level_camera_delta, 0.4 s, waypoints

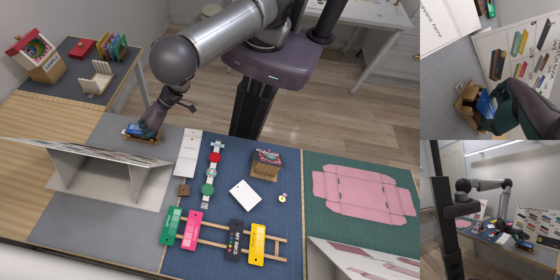R -224 738 524, -63 77 10, -18 -2 -98, 26, tips 15 18 125, 15 74 125, 6 44 63, -10 42 56, -22 42 50. Base. Camera 1644, 4 83 55, 100 -4 0

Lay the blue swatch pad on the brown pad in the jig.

R499513500500500500486t501511498i501490498m500500500r500499501l501499501 B500500500
